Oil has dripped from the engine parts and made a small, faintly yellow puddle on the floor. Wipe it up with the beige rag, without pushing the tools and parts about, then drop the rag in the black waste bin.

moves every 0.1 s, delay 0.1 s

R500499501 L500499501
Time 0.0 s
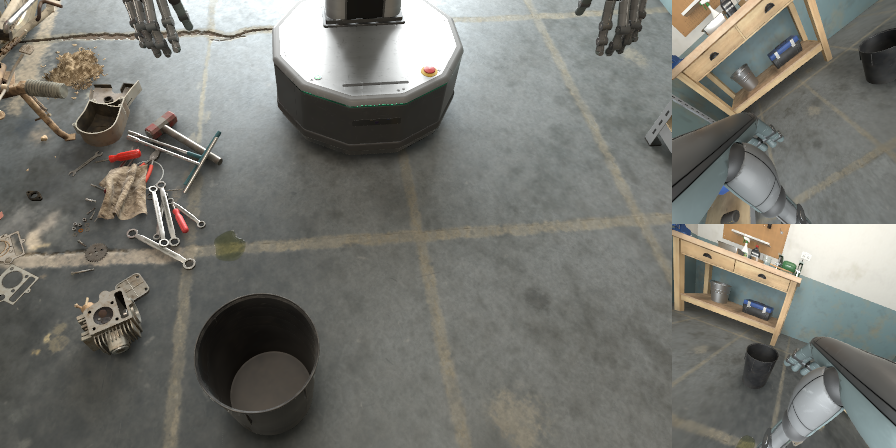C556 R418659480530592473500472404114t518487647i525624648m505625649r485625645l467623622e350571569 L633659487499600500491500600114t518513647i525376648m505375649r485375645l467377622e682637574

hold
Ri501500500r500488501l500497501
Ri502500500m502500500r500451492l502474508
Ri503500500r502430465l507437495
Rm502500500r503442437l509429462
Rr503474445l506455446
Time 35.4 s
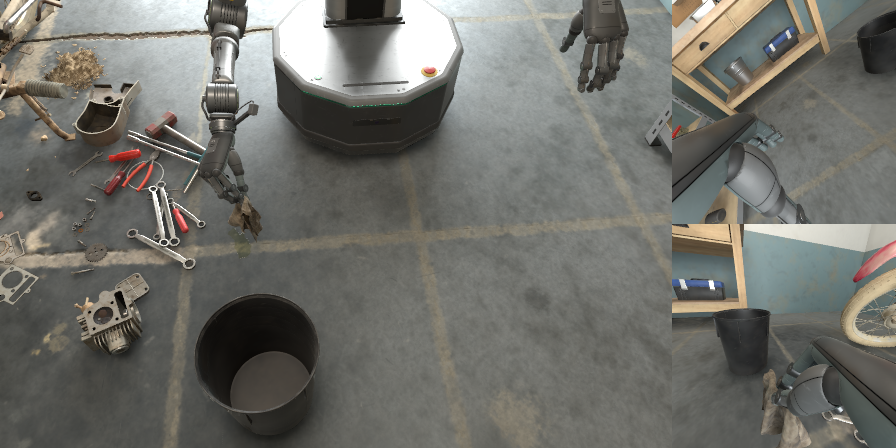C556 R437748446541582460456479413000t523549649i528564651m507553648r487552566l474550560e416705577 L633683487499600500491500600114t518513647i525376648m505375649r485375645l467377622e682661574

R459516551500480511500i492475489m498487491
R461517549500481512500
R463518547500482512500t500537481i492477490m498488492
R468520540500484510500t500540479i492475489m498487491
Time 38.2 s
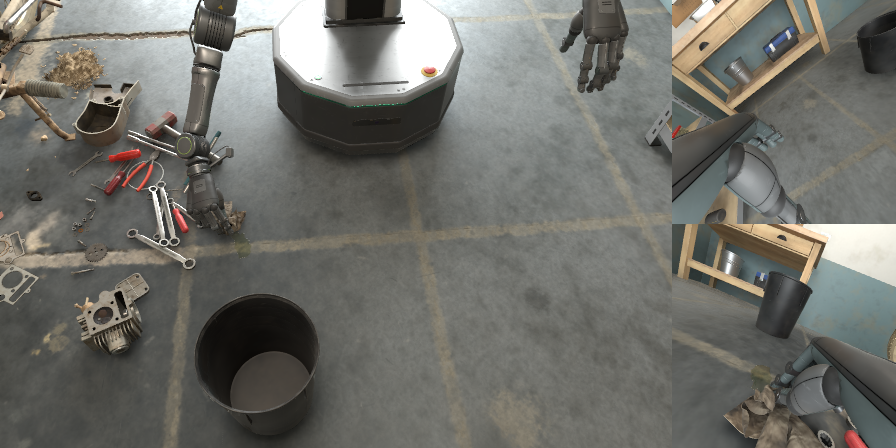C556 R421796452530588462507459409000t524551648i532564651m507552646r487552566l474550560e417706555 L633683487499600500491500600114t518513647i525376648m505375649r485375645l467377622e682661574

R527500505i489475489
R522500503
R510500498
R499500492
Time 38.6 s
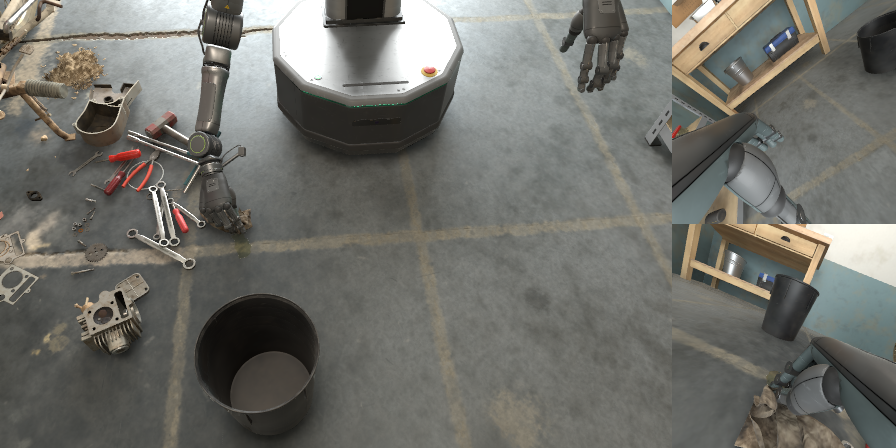C556 R429796453529588462507459409000t523552648i532564651m507553646r487552566l474550560e421708559 L633683487499600500491500600114t518513647i525376648m505375649r485375645l467377622e682661574

R488500485
R480500481
R479500481
R483500484
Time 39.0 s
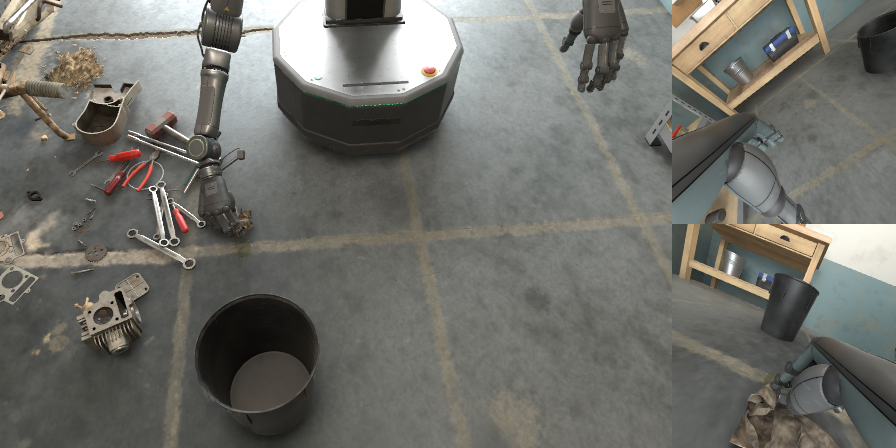C556 R427796449530588462507459409000t523552648i532564651m507553646r487552566l474550560e421707554 L633683487499600500491500600114t518513647i525376648m505375649r485375645l467377622e682661574

R495500490
R509500496
R524500502
R534500507
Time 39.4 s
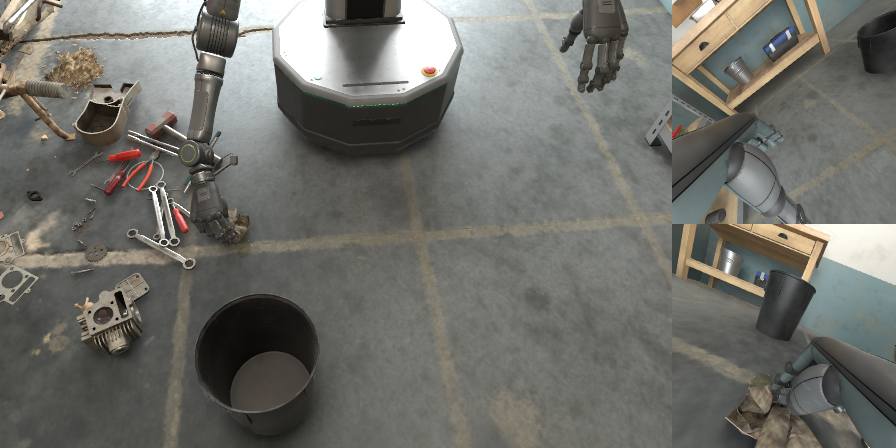C556 R424796445529588462507459409000t523552648i532564651m507553646r487552566l474550560e420706548 L633683487499600500491500600114t518513647i525376648m505375649r485375645l467377622e682661574

R535500508
R531500507
R518500500
R504500493
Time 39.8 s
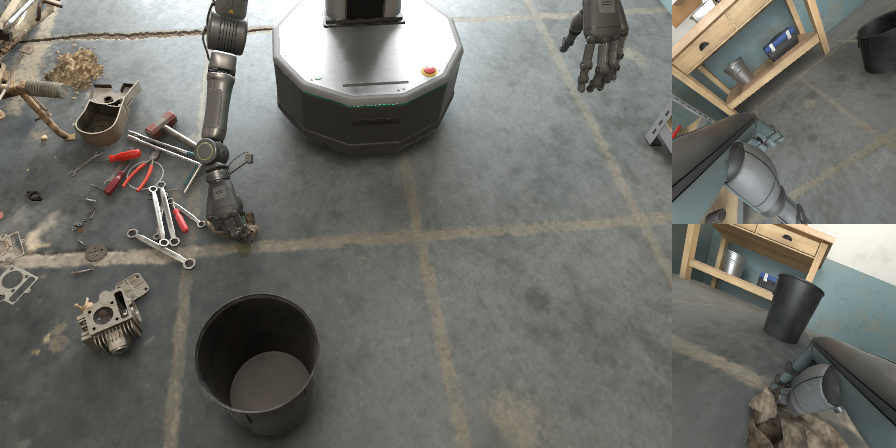C556 R435796447529588462507459409000t523552648i532564651m507553646r487552566l474550560e425709554 L633683487499600500491500600114t518513647i525376648m505375649r485375645l467377622e682661574

R486500484
R472500476
R466500473
R469500475
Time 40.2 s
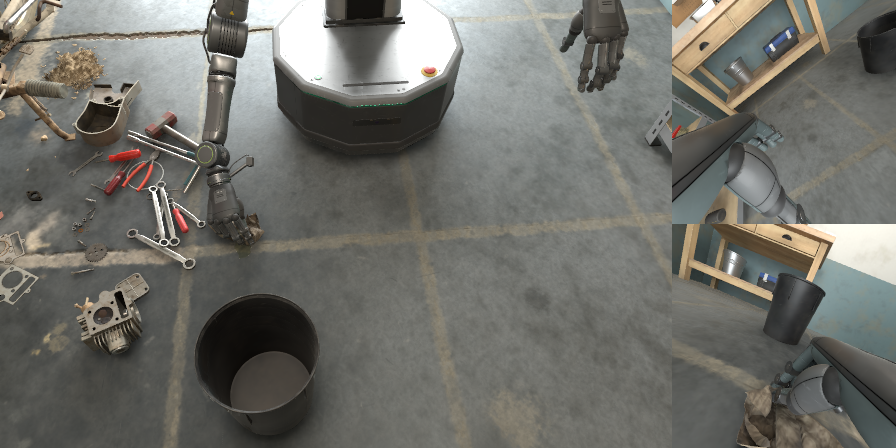C556 R434796443530588462507458409000t523552648i532564651m507553646r487552566l474550560e425708549 L633683487499600500491500600114t518513647i525376648m505375649r485375645l467377622e682661574

R483500482
R500500490
R519499498
R534499505
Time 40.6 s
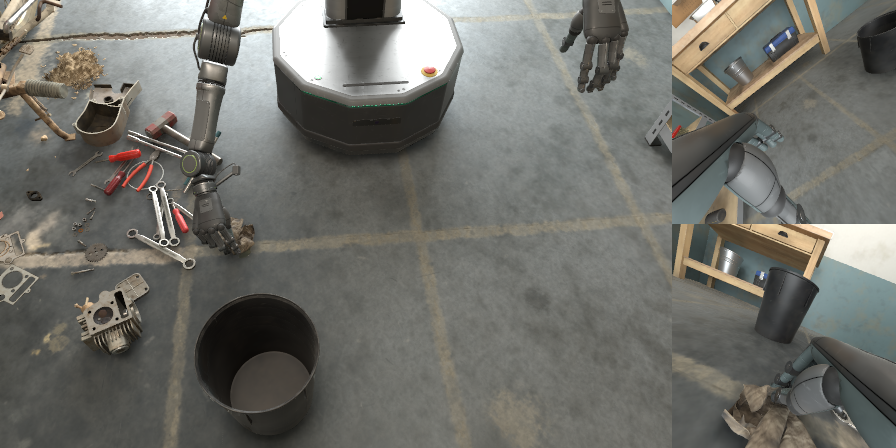C556 R427796436530588462507459409000t523552648i532564651m507553646r487552566l474550560e422704537 L633683487499600500491500600114t518513647i525376648m505375649r485375645l467377622e682661574

R541499508
R539499507
R527499501t500537480i490475489
R512499493t500536482i490476490m498488493
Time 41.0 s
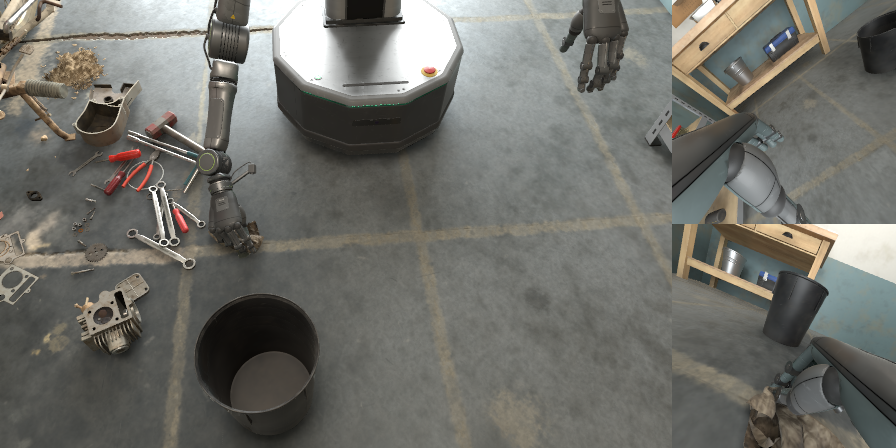C556 R439796437529588462507459409000t523552648i532564651m507553646r487552566l474550560e428708544 L633683487499600500491500600114t518513647i525376648m505375649r485375645l467377622e682661574

R495500484t499532484i491477491m499490494
R481500477t498525489i492481493m499493497r500501499l500501499
R473500473t497522491i492484494m499496498
R472500472t498526489i493481493m500495497l501500500
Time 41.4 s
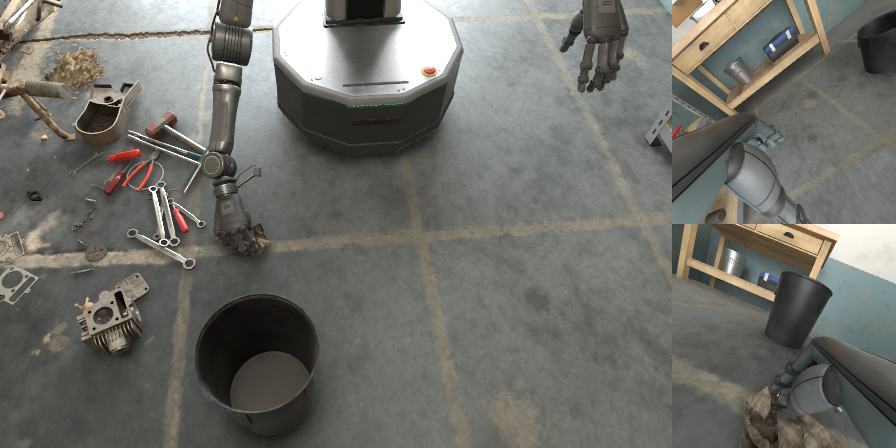C556 R440796433530588462507458409000t523551648i531564651m506551646r488552566l473550560e429707539 L633683487499600500491500600114t518513647i525376648m505375649r485375645l467377622e682661574

R480500475t499530487i493479492m500493496r500499501
R492500481t500533484i493477491m499491495
R509500489t500537481i491476490m499489493
R524499495t501539479i492474488m498488492
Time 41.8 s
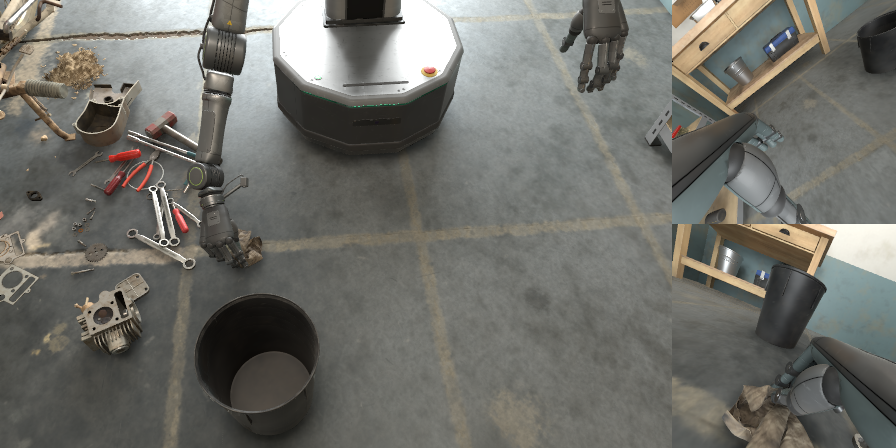C556 R433796425530588462507458409000t523551649i529564651m507552646r488551566l474550560e428701523 L633683487499600500491500600114t518513647i525376648m505375649r485375645l467377622e682661574

R529492497501501498500i494473488m498488492
R522480497501502496500i491474489
R511469496502504494500t498535483i491475490m499493495
R506464494501504493500t498529486i492477491m499495497
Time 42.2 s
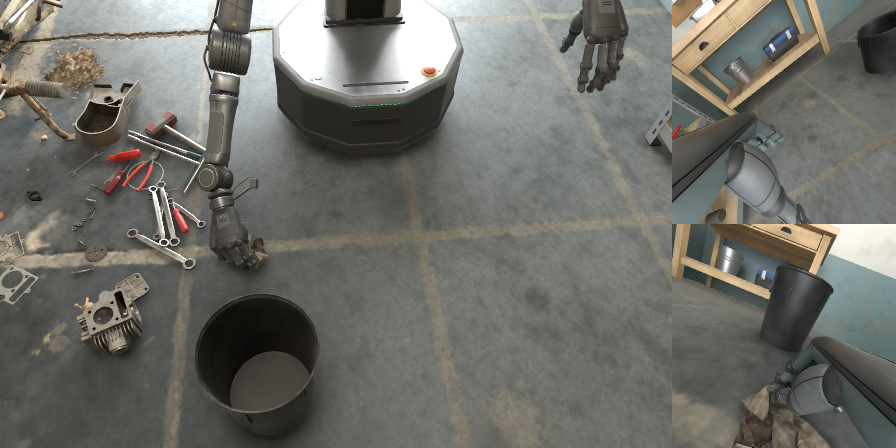C556 R441794423531588463505460409000t524552648i531565651m507549645r488551566l474550560e431704528 L633683487499600500491500600114t518513647i525376648m505375649r485375645l467377622e682661574

R505464494502504493500t497522491i495481493m500499499r500501499
R505464494502504493500t498524490i496479493m500498499
R506464495502505493500t498528487i496477491m499496497
R508464494502505493500t496522491i494481493m499499499
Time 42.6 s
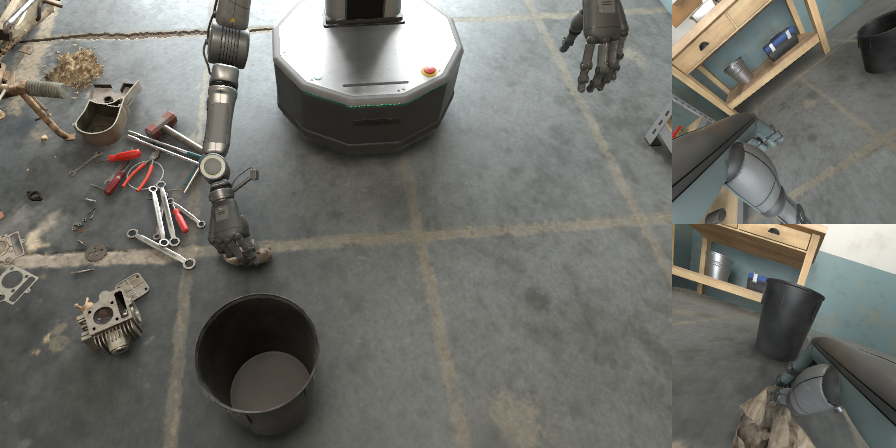C556 R443782421535586464498462408000t525551649i531565651m507549645r488552566l474550560e428706537 L633683487499600500491500600114t518513647i525376648m505375649r485375645l467377622e682661574

R510465494502505493500t495521492i493482494m499499499
R511464494502505493500t495519493i492484495
R513462494502505492500
R514461494503506491500t496519492
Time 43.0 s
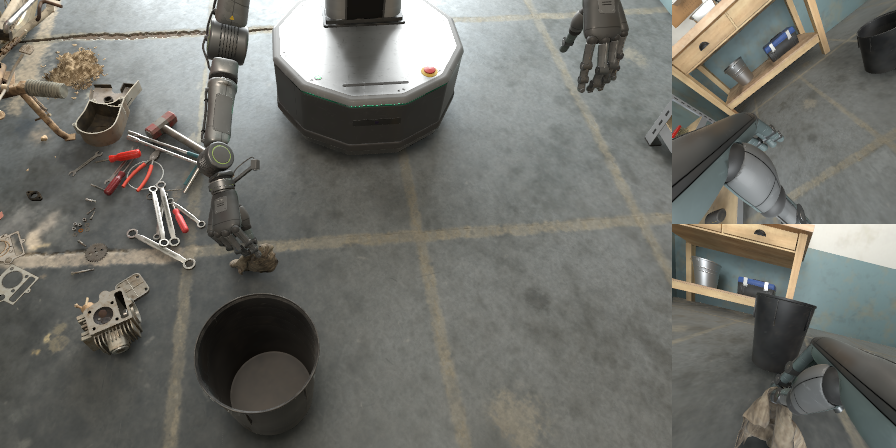C556 R446770419540584464490465407000t524551649i532565651m506549645r488552566l474550560e427707541 L633683487499600500491500600114t518513647i525376648m505375649r485375645l467377622e682661574

R517457492503506490500t496523490i493481493m500498499l500500501
R521453491504507489500t497526488i492479492m500497498r500500501
R526449490504507488500t498532485i491477491m499494497
R529446490505508487500t499535482i491475490m499492495
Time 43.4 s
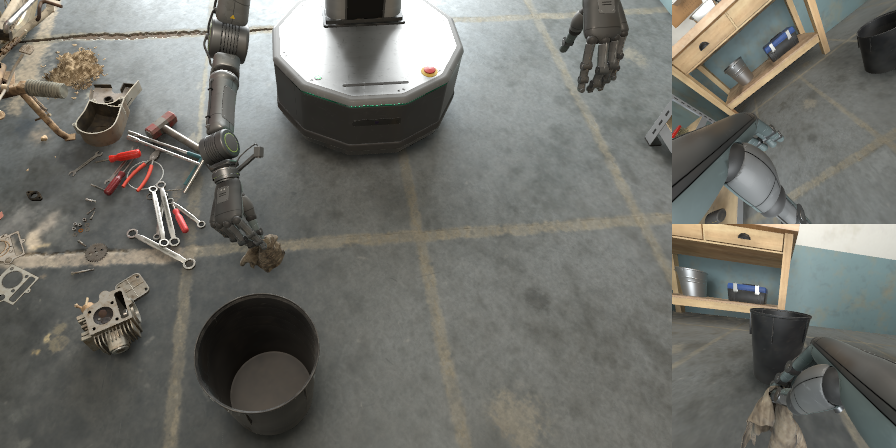C556 R452756416546581464480470407000t524551648i532565651m507549645r488552566l473550560e427707543 L633683487499600500491500600114t518513647i525376648m505375649r485375645l467377622e682661574

R528449490504508488500t499539480i490474489m498491494
R524455492504507489500
R518468494502505492500m499492494
R510481497
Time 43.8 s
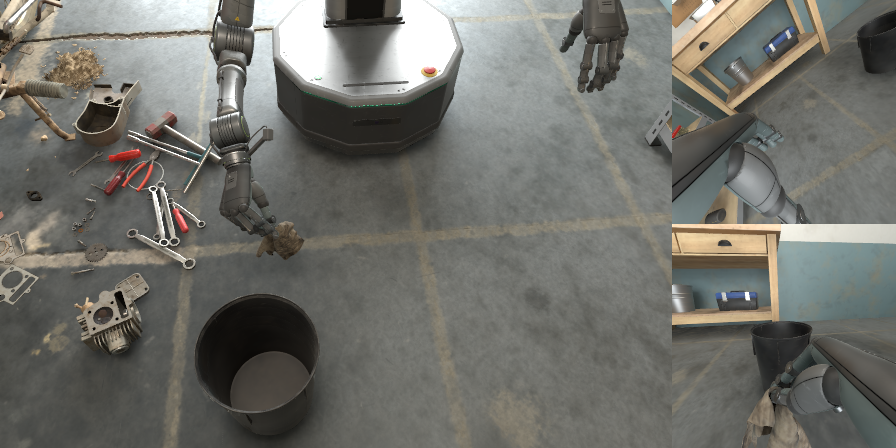C556 R462738413554576463467479408000t524551649i531565651m506549645r488552567l473550561e431708541 L633683487499600500491500600114t518513647i525376648m505375649r485375645l467377622e682661574

hold
Rt499533484i492477490m499494496r500500499l501500499
Rt497526489i493480493m500497499r500500498
Rt496519492i494484494m500501500
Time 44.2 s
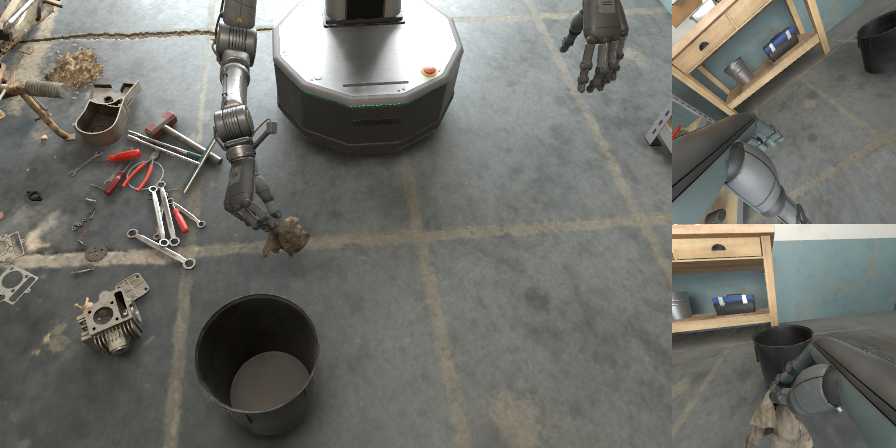C556 R465733412556574463464481409000t524552648i531565651m506549645r488552567l474550561e432708540 L633683487499600500491500600114t518513647i525376648m505375649r485375645l467377622e682661574

R499497499500500499500i494483494r500500499
R499488496501501499500
R498476492501502498500r500500501l500500501
R498460486500504497500
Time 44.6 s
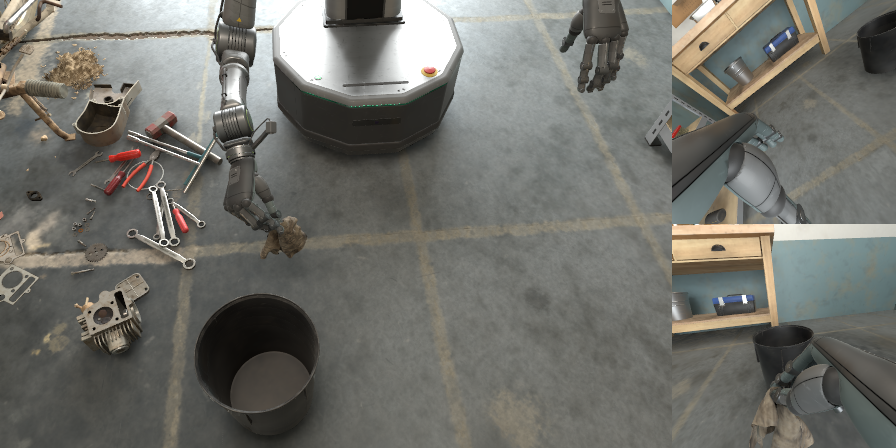C556 R465733412556574463464481409000t524551648i531565651m506549644r488552565l474550560e432708540 L633683487499600500491500600114t518513647i525376648m505375649r485375645l467377622e682661574

R497451482500505495500
R497445477500506495500
R496446472501507494500
R496450466501507494500t496520492m500499500
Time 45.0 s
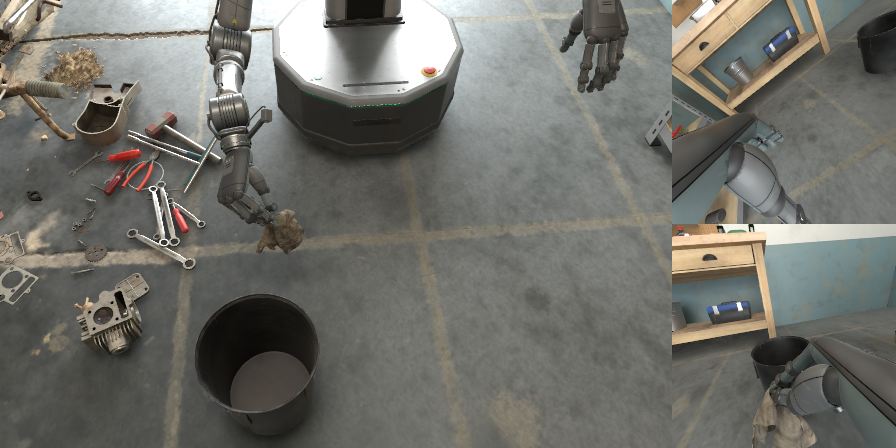C556 R464715405558571460457484411000t524551648i531565651m506549644r488552566l473550560e428704530 L633683487499600500491500600114t518513647i525376648m505375649r485375645l467377622e682661574

R495456460501507494500t496519492m500500501
R495464453500507494500
R494472448500508494500
R494482444500508494500t496522491i494482493m500500499
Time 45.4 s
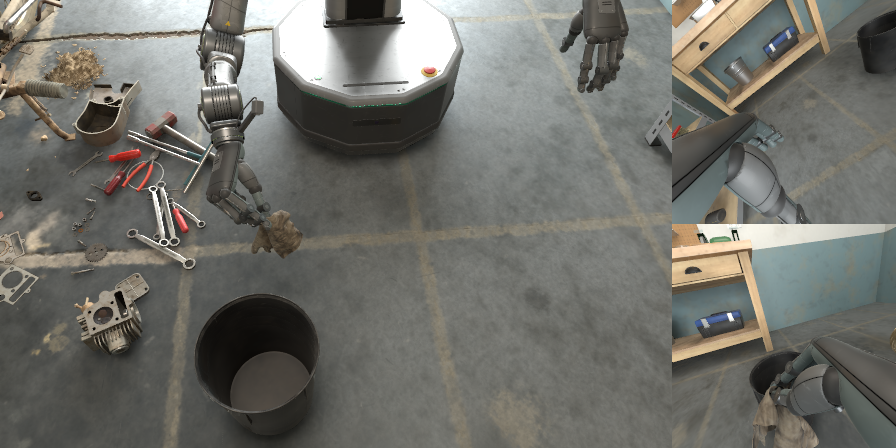C556 R463702392559568456450488414000t524551649i531565651m506548645r488552566l473550560e427698518 L633683487499600500491500600114t518513647i525376648m505375649r485375645l467377622e682661574

R493489442501508494500t497526489i493481493m500498499
R493495441501507495500t498530487i493479492m500496498
R493500441500507495500t498533484i492476490m499494496
R494506442500508495500t499537481i492475489m499493495
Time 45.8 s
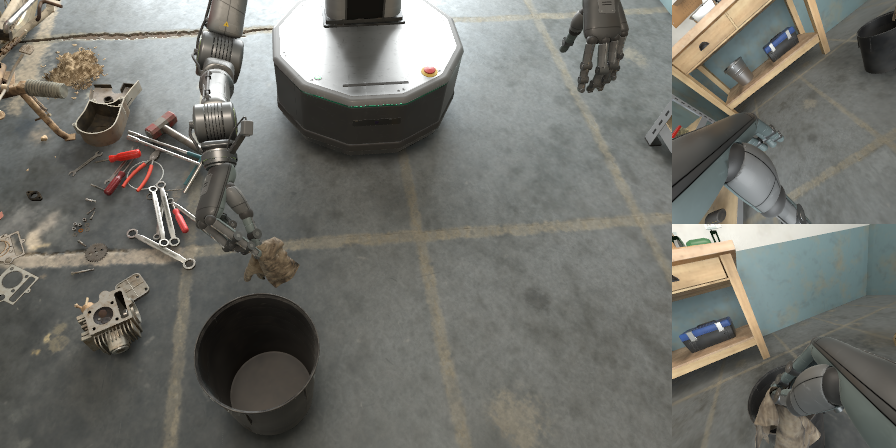C556 R461697372560564452442493419000t524551649i530564651m506548645r488552567l473550560e430689501 L633683487499600500491500600114t518513647i525376648m505375649r485375645l467377622e682661574

R494512446500508495500t499539479m499493494
R495519456500507495500t500539480i490475489m499492494
R496526465500506496500
R497530472500505497500i492473488
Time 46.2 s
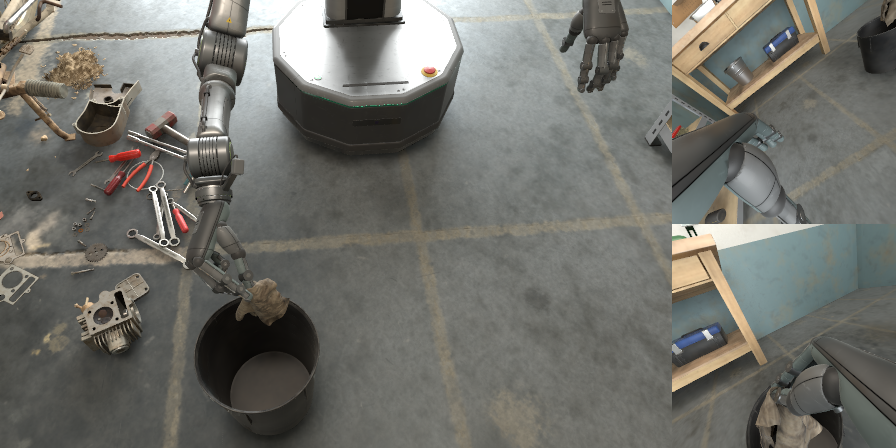C556 R459700353560560447436497423000t523552648i530565651m506549644r488552567l473550560e436678486 L633683487499600500491500600114t518513647i525376648m505375649r485375645l467377622e682661574

R498530478500505497500
R498526485500504498500
R499518493500503499500
hold
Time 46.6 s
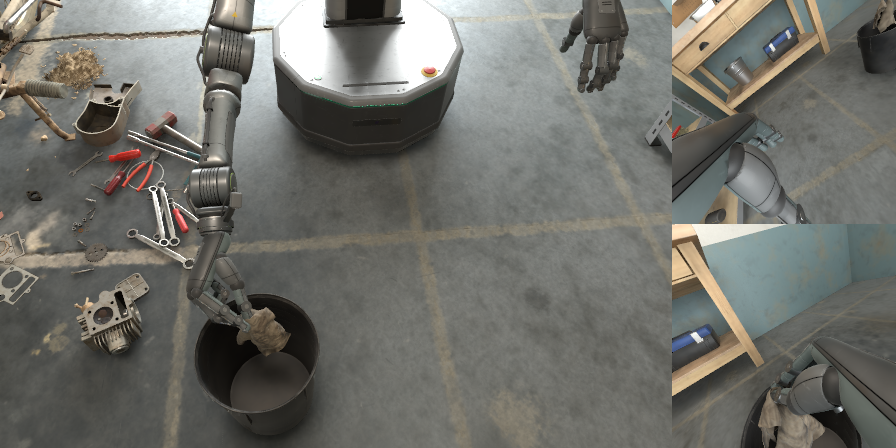C556 R458710344560557444432500427000t523552648i530565651m506549644r488552567l473550560e442669478 L633683487499600500491500600114t518513647i525376648m505375649r485375645l467377622e682661574

hold
Rt499534483i492475490m499494496
Rt498526488i494479492m500497498r499500499l500501499
Rt496519493i494483494m500500501r499501498
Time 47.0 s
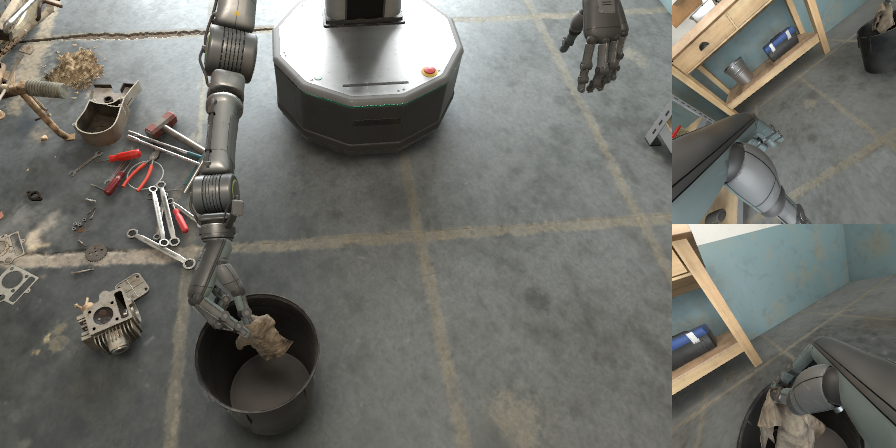C556 R458712343559557444431500428000t524552648i533565651m507549645r488552566l473550560e443668477 L633683487499600500491500600114t518513647i525376648m505375649r485375645l467377622e682660574

Rr500500499
Rt496518493i493485495m500501500l501499500
Rt495502498i497498499m501516504r500499502l501499502
Rt494475501i501521501m502538506r500497505l502496505
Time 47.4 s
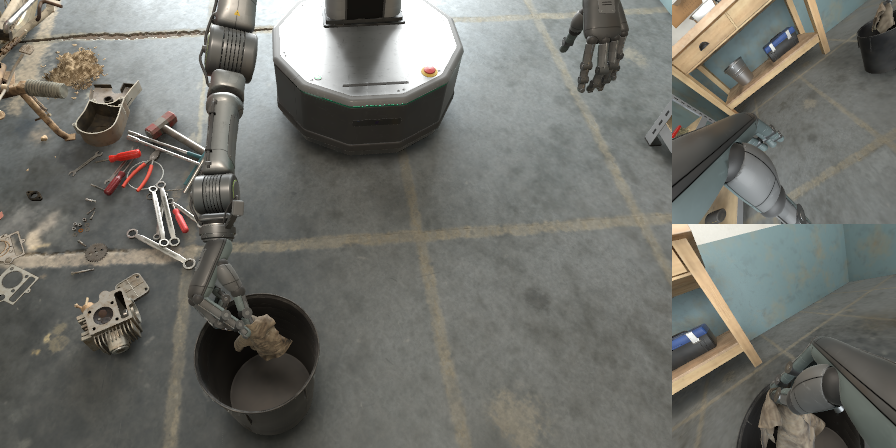C556 R458712343559557444431500428000t523552648i531565651m507549645r488552566l473550560e443668477 L633683487499600500491500600114t518513647i525376648m505375649r485375645l467377622e682660574

Rt495464501i499532500m501551506r500497508l501497509
Rt496463500i499531498m500539502l501498506
Rt499476498i497517497m499520498
Rt499489499i498509498m500507499r500500502l501500502
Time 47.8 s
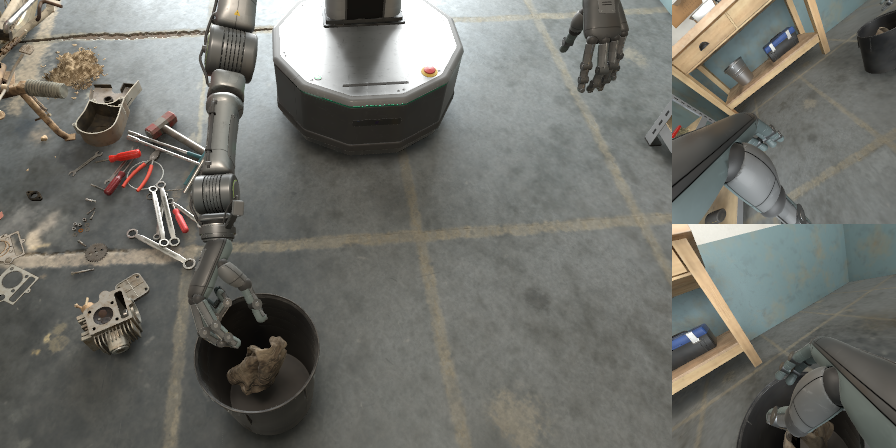C556 R458712343559557444431500428063t518516649i529596651m508598650r488548574l474547568e443668477 L633683487499600500491500600114t518513647i525376648m505375649r485375645l467377622e682660574

Rm500502500r500500502
Rt500499500r500500502l500500502
Rr500500502l500500502
Rr500500502
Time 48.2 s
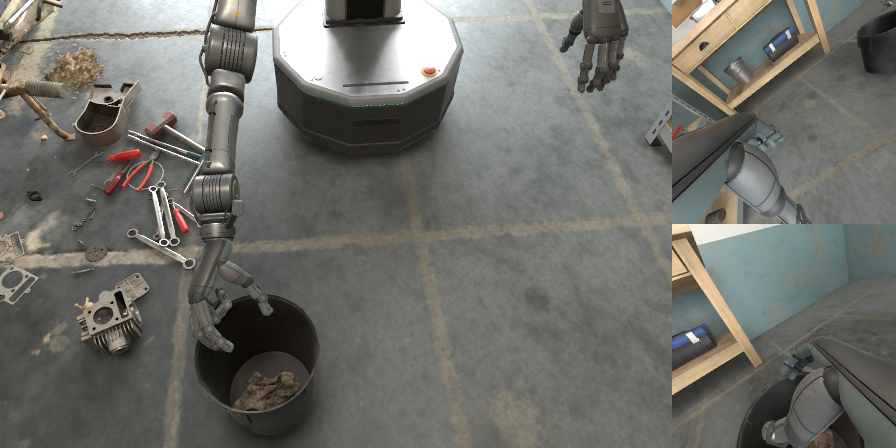C556 R458712343559557444431500428075t517509648i528602649m507602649r488549576l475546569e443668477 L633683487499600500491500600114t518513647i525376648m505375649r485375645l467377622e682660574

Rr500500502
Rr500499502
hold
hold
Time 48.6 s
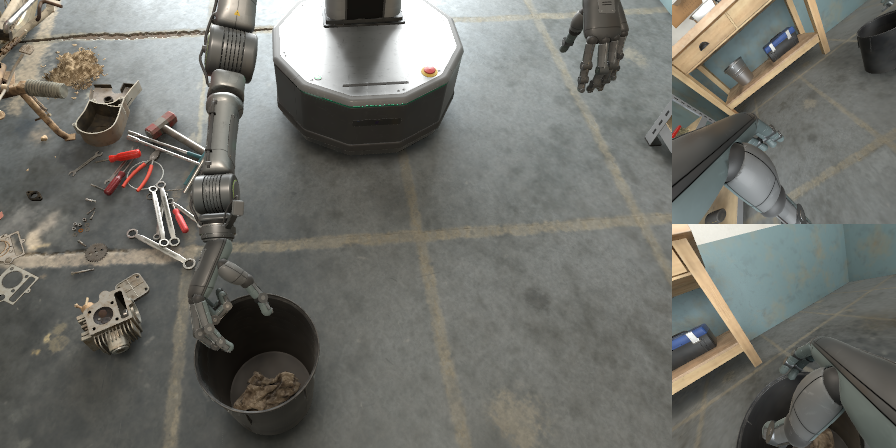C556 R458712343559557444431500428075t518509648i528602649m507602649r488548578l474546571e443668477 L633683487499600500491500600114t518513647i525376648m505375649r485375645l467377622e682661574

hold
R499497502
R495491505
R490483510
